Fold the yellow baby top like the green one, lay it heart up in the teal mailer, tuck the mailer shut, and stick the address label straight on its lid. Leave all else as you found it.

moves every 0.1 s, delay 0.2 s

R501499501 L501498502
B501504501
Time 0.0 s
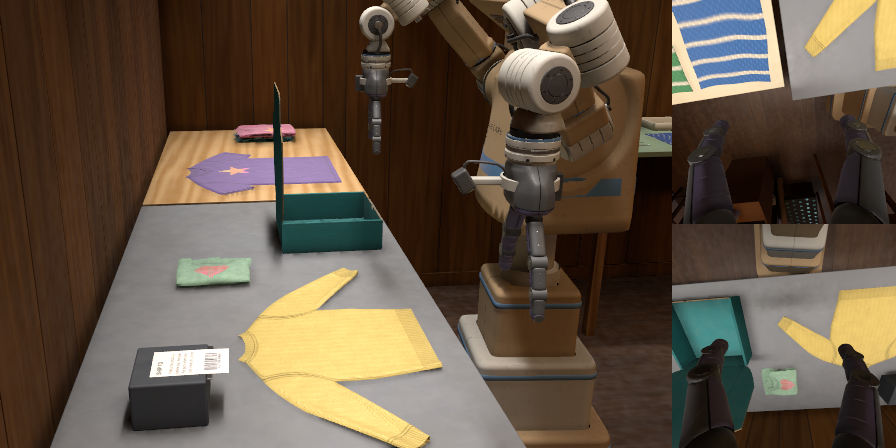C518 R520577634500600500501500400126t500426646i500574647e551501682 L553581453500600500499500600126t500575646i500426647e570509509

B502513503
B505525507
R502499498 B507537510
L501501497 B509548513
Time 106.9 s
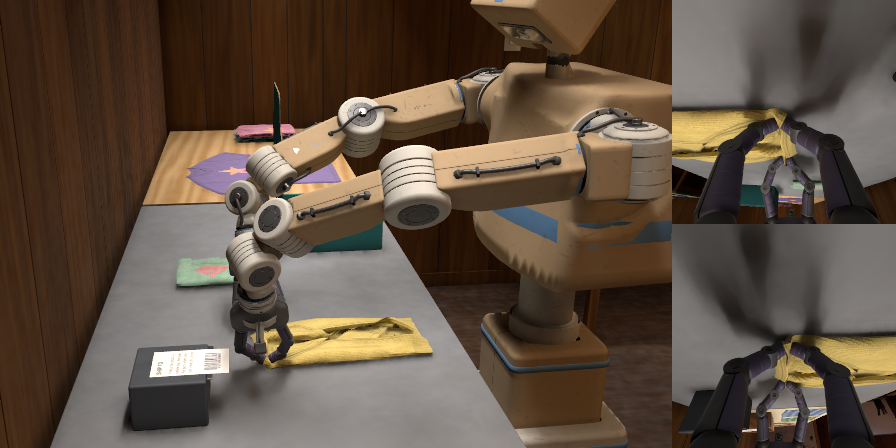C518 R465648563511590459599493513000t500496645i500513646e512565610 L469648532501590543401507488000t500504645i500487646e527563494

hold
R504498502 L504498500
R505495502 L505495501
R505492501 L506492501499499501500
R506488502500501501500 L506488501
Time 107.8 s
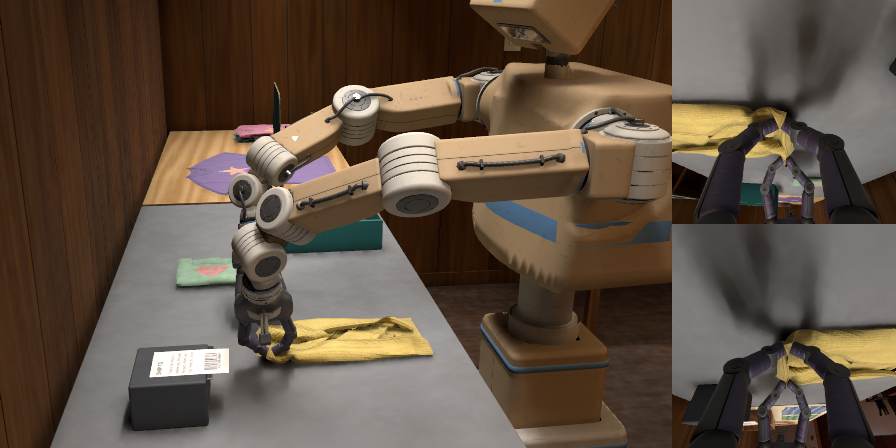C518 R466645563510591459599494512000t500496645i500513646e510559616 L471645532500591542401506487000t500504645i500487646e526557490

R510487501 L509488501499500501500e501492491
R510488502499500501500 L509488501500500502500e502492490
R509489502499499501500 L510489501
R509489501 L509488500500500501500
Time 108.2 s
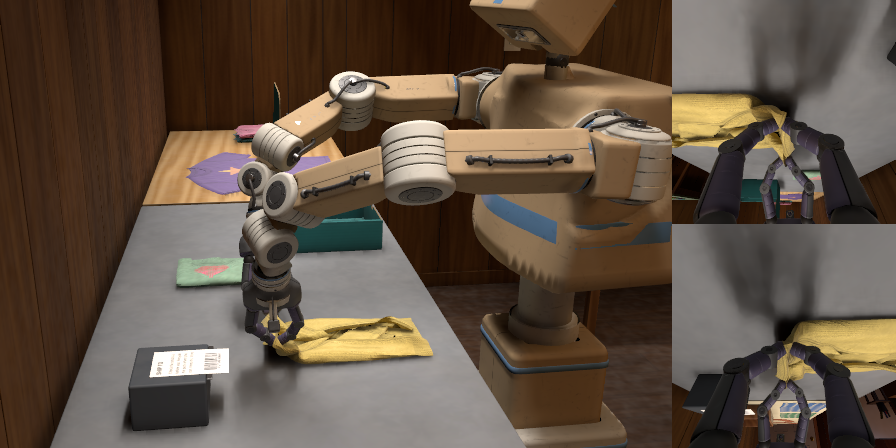C518 R469639563507591459599497512000t500496645i500513646e509554624 L474640533497591542401503487000t500504645i500487646e527552483

R509493502500500501500 L509493500499500501500
R507492501 L506493501
R505495501500500501500 L505496501
hold
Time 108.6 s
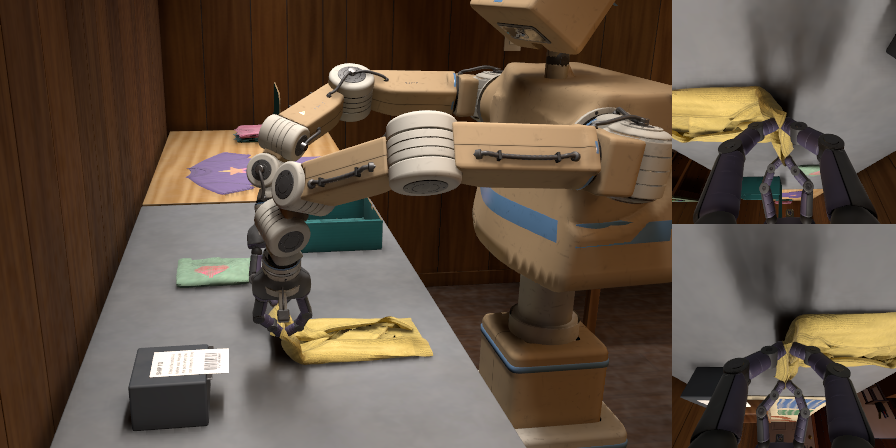C518 R472636564506591458599499513000t500496645i500513646e508550629 L477636533495591542401501487000t500504645i500487646e528548479

hold
hold
hold
hold
R501500500 L501499500
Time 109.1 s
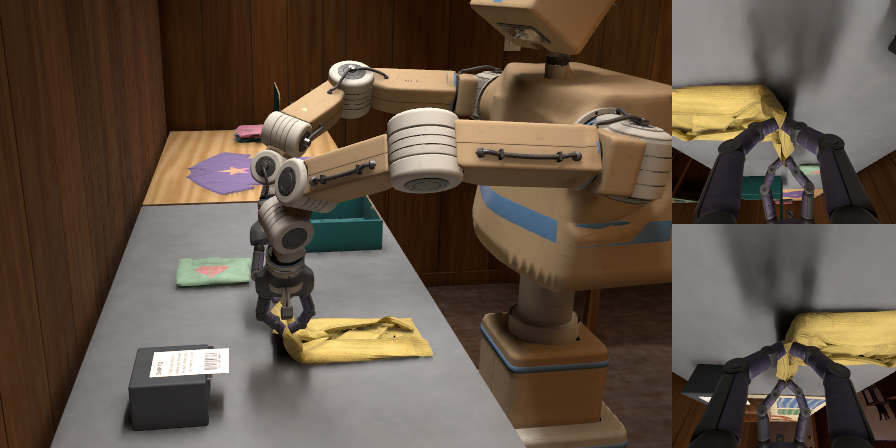C518 R473635564505591458599500513000t500496645i500513646e508550630 L478635533495591541401500487000t500504645i500487646e528547478

R500500500 L500499500
hold
L501499500500500501500
hold
R502498500 L502498500
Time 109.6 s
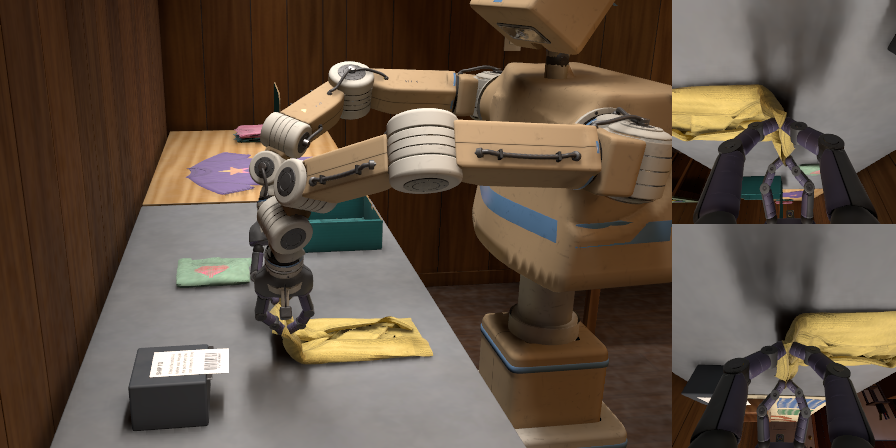C518 R473635564505591458599500513000t500496645i500513646e508550629 L478635533495591541401500487000t500504645i500487646e528547479

R504495501 L505494500
R507491501500500501500 L507490500500500501500
R510488501500500502500 L509488501
R510487502 L511488501500500501500
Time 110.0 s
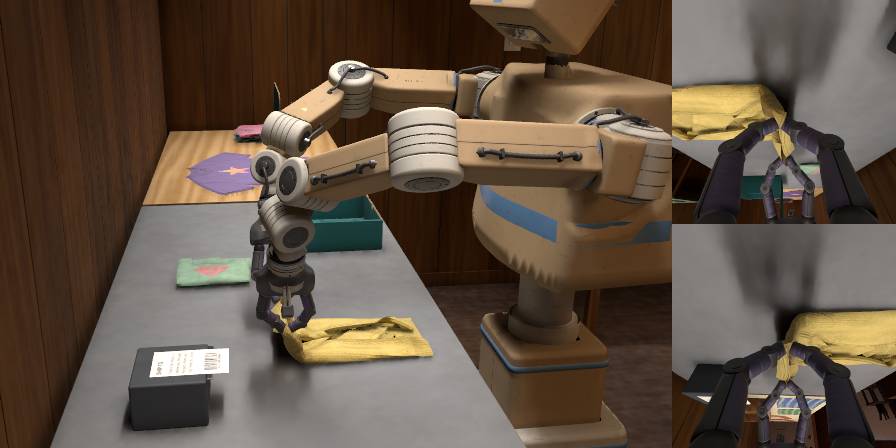C518 R473634564505591458599500513000t500496645i500513646e508549630 L478634533494591542401500487000t500504645i500487646e528547478

R512487502500500501500 L512487501500500502500
R513487502499500501500 L512488501
R514488502499500502500 L514488502500501501500
R515489502 L515489502500501502500
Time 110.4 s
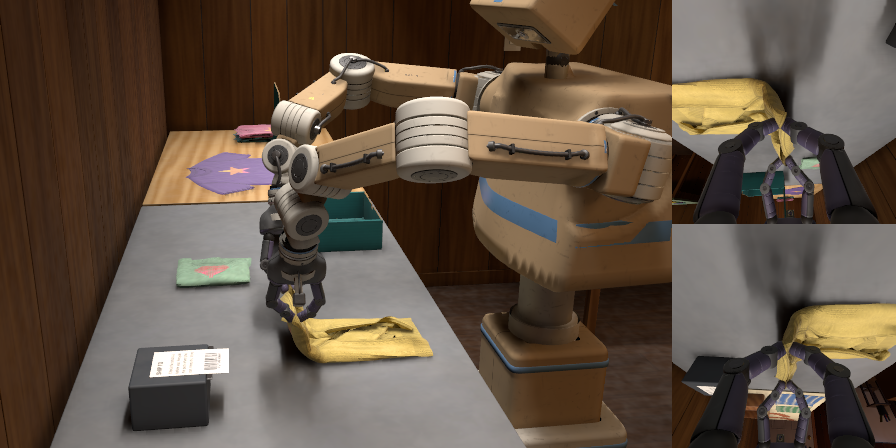C518 R478629564503591458599503512000t500496645i500513646e509546635 L482629534492591541401497487000t500504645i500487646e530543473

R516491503500500501500 L517491502500500502500
R518492503500500502500 L518492502500500502500
R520493503500500502500 L520493503500500502500
R522494503500499502500 L522494504500500502500
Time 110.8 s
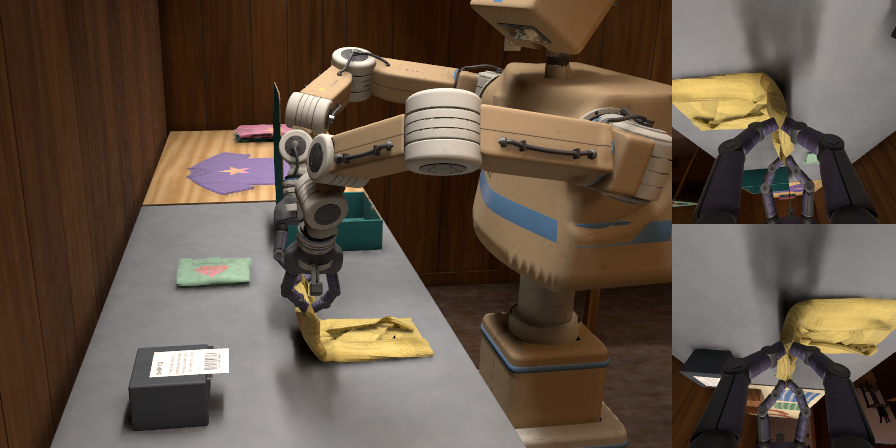C518 R484625565500590457599505512000t500496645i500513646e510543640 L489625534489590541401494487000t500504645i500487646e532539468

R523494504500499502500 L523494504500500502500
R524495504499500502500 L524495504499500502500
R524497504499500502500 L524497503499500502500
R523500504500500503500 L523500503500501503500
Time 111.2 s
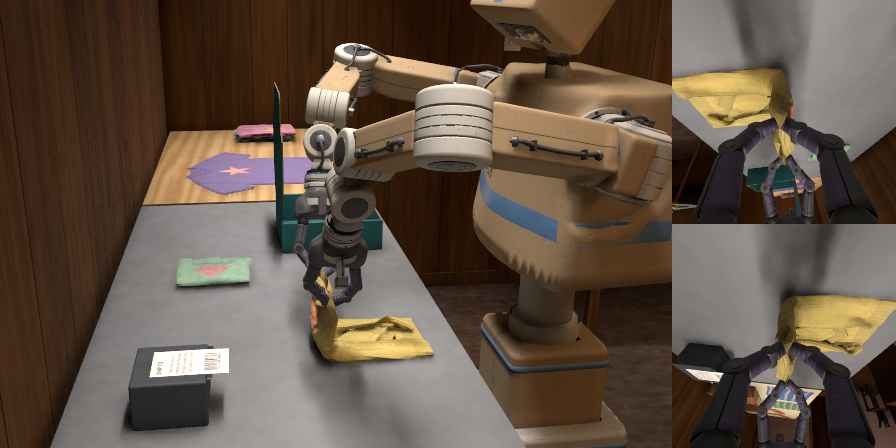C518 R493623567497590457599509513000t500496645i500513646e511542646 L498623536486590541401491487000t500504645i500487646e534537464

R524502503500500503500 L523502504500501503500
R523504503500500503500 L523505503500500503500e500501501
R523507504500500503500 L523507503499500503500
R523508504499500503500 L523508504499500503500
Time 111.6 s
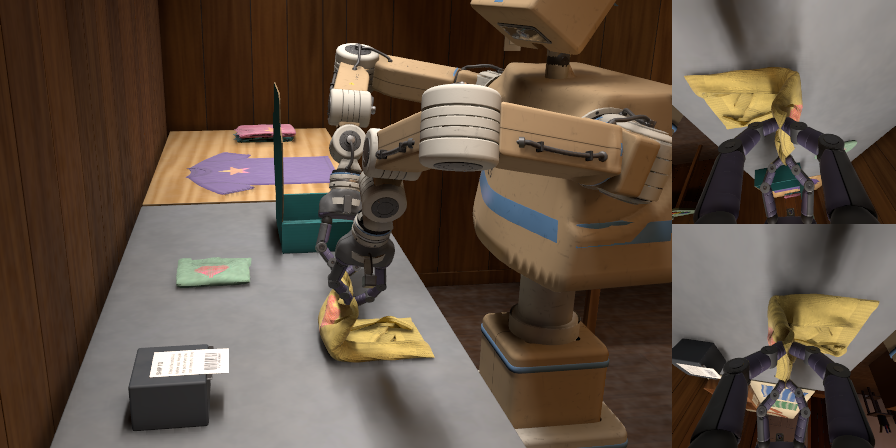C518 R502623568494590457598513512000t500496645i500513646e512542649 L506623537483590541402487488000t500504645i500487646e535537462

R521508503499500503500 L522508504500500503500
R520509503500499503500 L520508503500500503500
R519509503500499503500 L519509502499500503500
R519509503500500503500 L518509502499500503500
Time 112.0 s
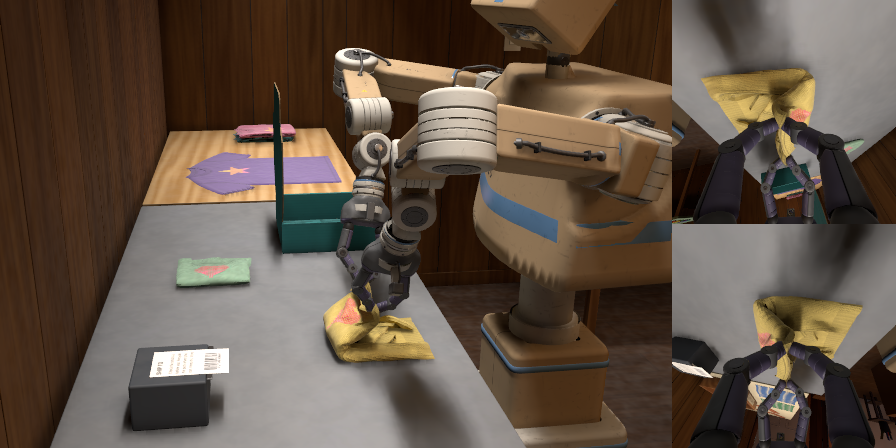C518 R512628569489589456598518512000t500496645i500513646e511544650 L516628539478589540403482487000t500504645i500487646e535538462

R518509503 L518509503500500503500
R515509502500500502500 L516509503500500503500
R514510502499500503500 L515510502499500502500
R514509502499500503500 L513509502499500502500
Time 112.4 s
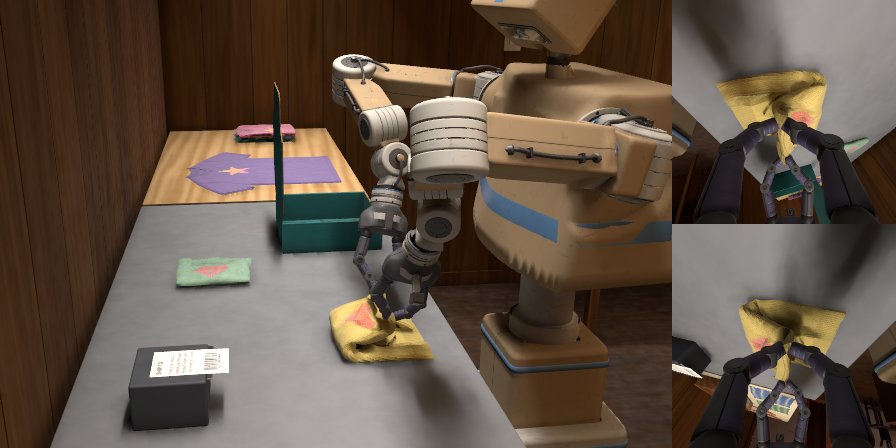C518 R518631570486589456597522512000t500496645i500513646e510548648 L523631539474588540403478487000t500504645i500487646e533541465

R512508502500500502500 L512509502500500502500
R511508501500500502500 L511508501500500502500
R510508501500500502500 L510507501500500502500
R509506501 L509506502
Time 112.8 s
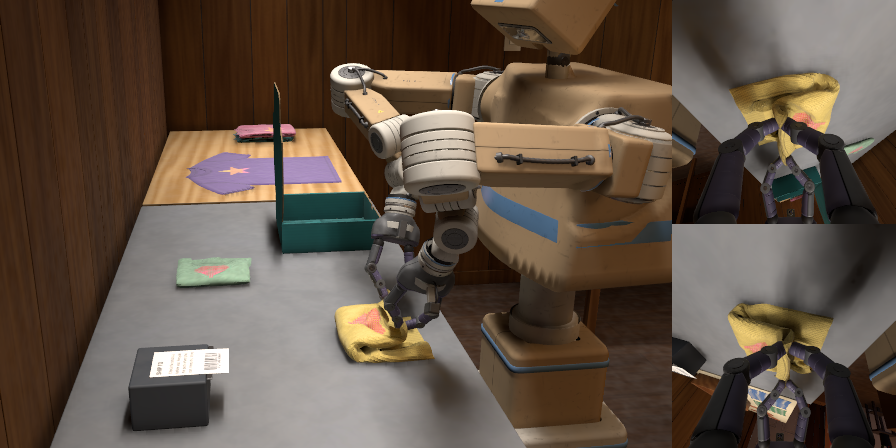C518 R524636571482588455596526512000t500496645i500513646e510552646 L529637540471587539404474487000t500504645i500487646e531546468

R506503501500500501500 L506503501500500501500
hold
hold
L501499500
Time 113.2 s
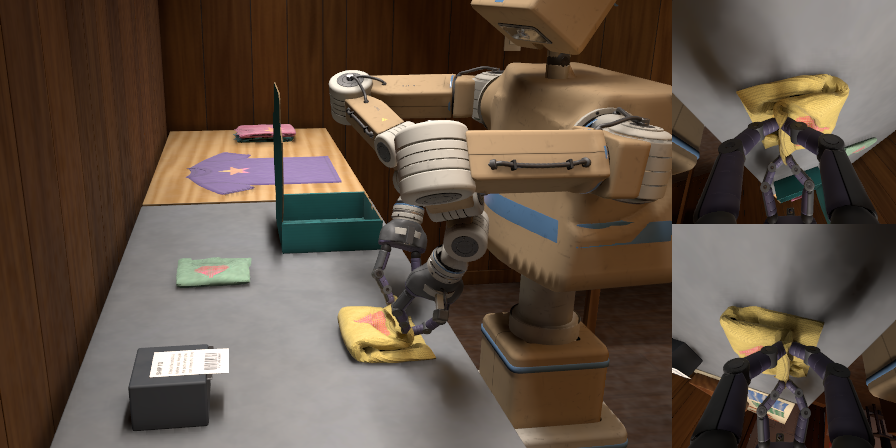C518 R526639571481587455595527512000t500496645i500513646e509556643 L531639541470587539405472488000t500504645i500487646e530549471

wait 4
R500499500
Re500497501
hold
hold
hold
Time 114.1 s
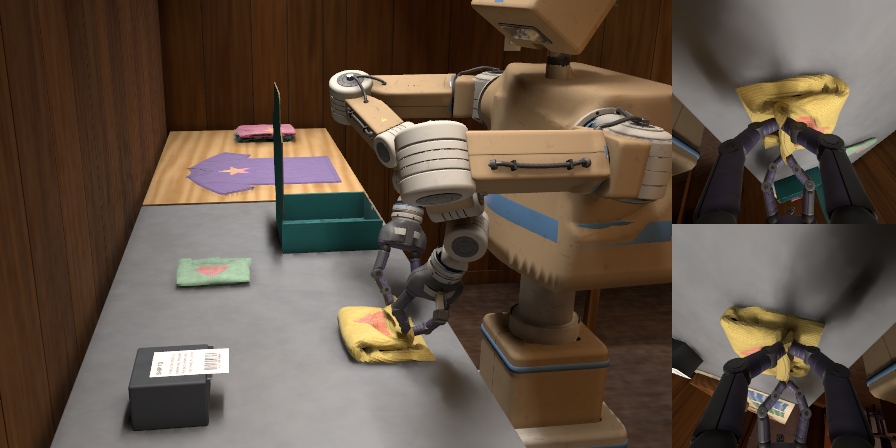C518 R526639572481587455595527512000t500496645i500513646e509555643 L531639541470587539405472488000t500504645i500487646e530549471

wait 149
R502499500
R503500500t500521486i500466479 L502500500t500479486i500535479
R503501500500500499500t500501496i500486493 L503502500499500499500t500499496i500514492e499500502
R503502500t500480501i500510500 L503503500t500521500i500490499e500501502
R504502500500500499500t500475501i500519501 L503502500500500499500t500525501i500481501e500500499
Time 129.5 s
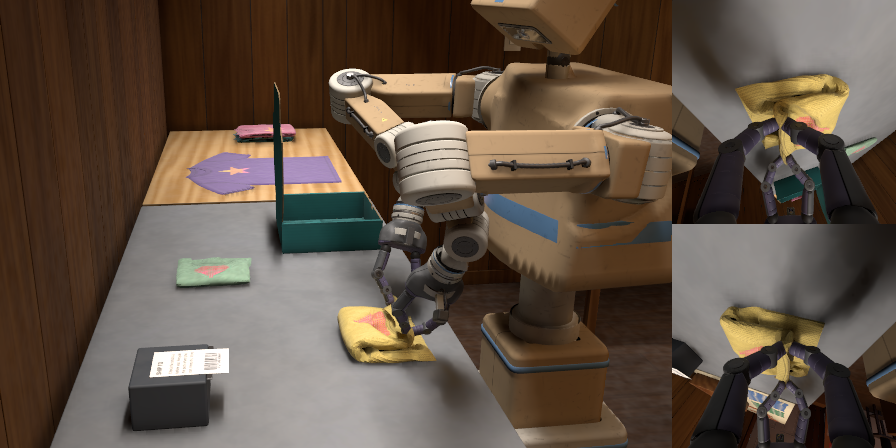C518 R526639571481587455595528512000t500496645i500513646e509555643 L531639541470587539405472488000t500504645i500487646e530550471

R505502500501500498500t500473501i500524502 L504502500500500498500t500527501i500476502e501502498
R505502500t500486500i500515501 L505502500500500498500t500513501i500485502
R505501500500500498500t500496500i500505500 L505501500500500498500t500504500i500495500
R506500501500500497500 L505501500500500497500t500499500
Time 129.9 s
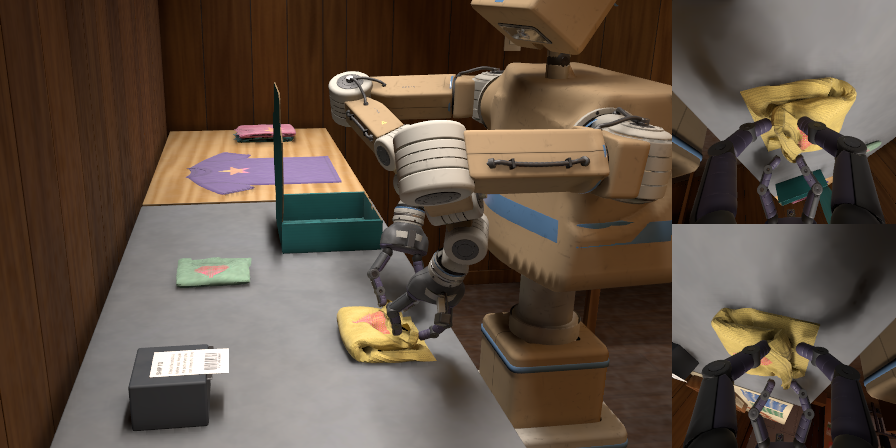C518 R528641572483588455596525512037t500473646i500526646e509556643 L533641541472588539404475488037t500528646i500474646e529550471

R506500501500500496500i500498500 L506500501501500496500
R507500500501500496500t500506499i500489498 L506500501501500496500t500499500
R507500500501500496500t500511497i500482496 L506500501500500497500
R507499500500500497500t500510498i500485497 L507500501500500497500
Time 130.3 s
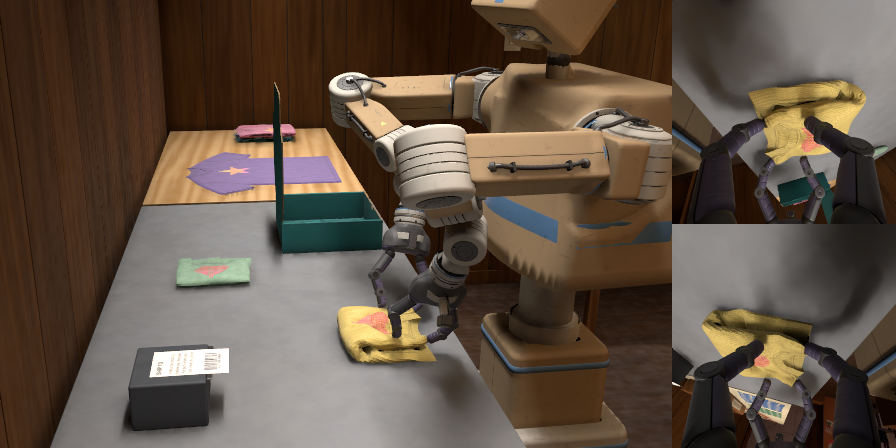C518 R530642572487589455597521512046t500468646i500531646e509557644 L534642541476589539403479488046t500532646i500469646e530551470

R506499501500500497500i500492499 L507499501501500497500
R506499501501500497500t500492502i500513503 L506499501501500496500
R506499500501500497500 L506499501
R506499500500500497500 L505499501500500498500
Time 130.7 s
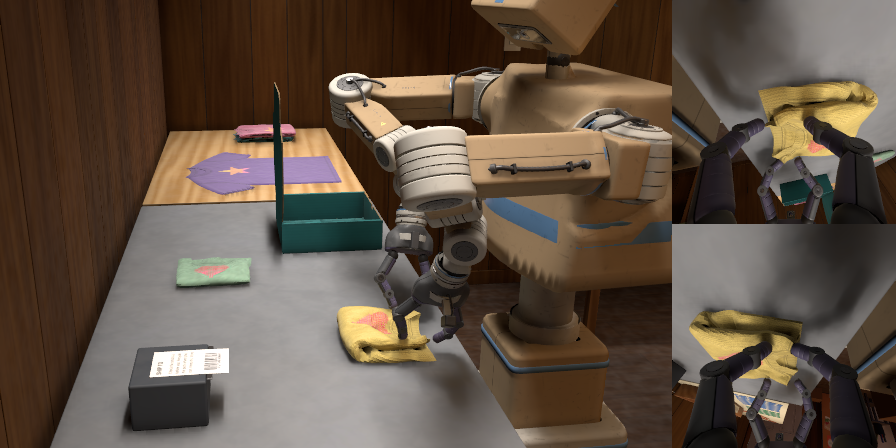C518 R532642572491589456598516512020t500479644i500515643e509557644 L537642541480590540402484488045t500531646i500469646e530551470

R505499501500500497500 L505499501500500497500
R504499501 L504499501
L503499500
R502499500
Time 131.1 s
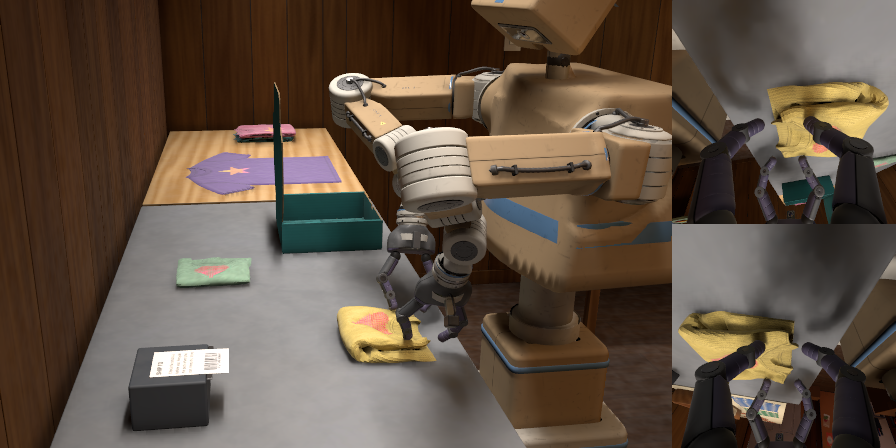C518 R534642572495590457599511513043t500470646i500529646e509557644 L539642541484590540401488488045t500531646i500469646e530551470

hold
hold
R499499499t500497500i500503500 L499499500t500502500i500498500
R496500498 L496499500501500499500
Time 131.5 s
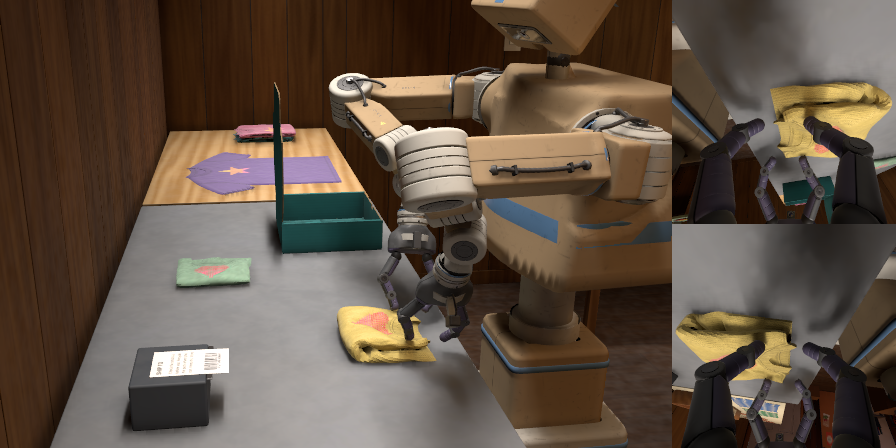C518 R535642572496590457599511513044t500470646i500530646e509558644 L539642541485590540401489487045t500531646i500469646e530551470

R495501498500500499500 L495500500t500502500
R495501498 L495501500
R497502499 L497503500
R498504499 L500504500
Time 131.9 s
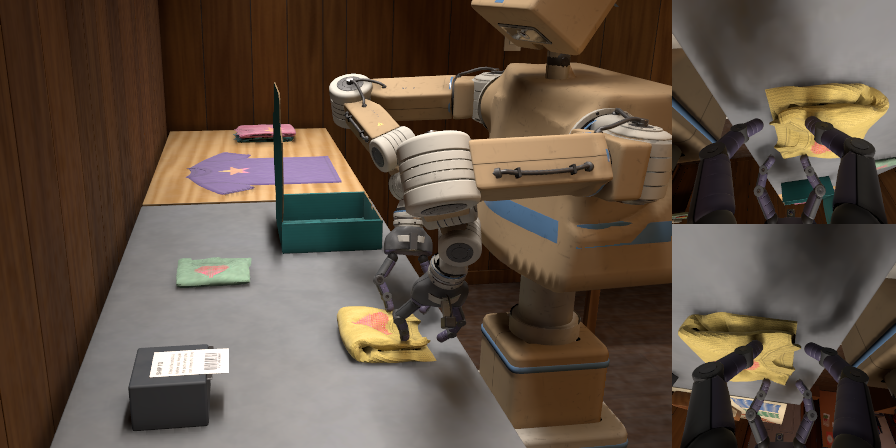C518 R533643572496590457599510513049t500467646i500532646e510558645 L538643541486590541401490487048t500533646i500468646e531552468

R500505499 L501505500
R501506500 L501505500
R501506500 L500505500
R501505500 L500504500
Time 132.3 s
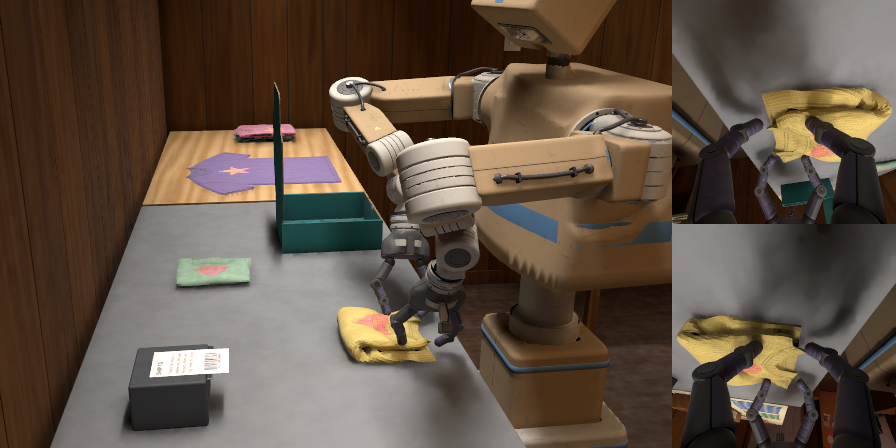C518 R532645571497590457599510513049t500467646i500532646e510560645 L537645541486590541401490487049t500533646i500468646e531554467

L501502500
hold
hold
hold
